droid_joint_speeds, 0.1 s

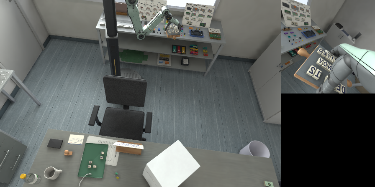R joints -3 9 134 -2 -106 2, 543 39 333, 0 0 -100, 100 0 0, 115, tips 18 -21 143, 28 130 146, 6 130 148, -16 131 143. Torso joints 747. Base. Camera -54 -1524 1500, 11 54 -84, 99 -12 5

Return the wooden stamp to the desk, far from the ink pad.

[0.00, 0.00, 0.00, 0.00, 0.00, 0.00, 0.00, 0.000, 0.000, 0.000, 0.000, 0.000, 0.000, 0.000, 0.000, 0.000, 0.000, 0.000, 0.000, 0.000, 0.212, -0.002, -0.25]
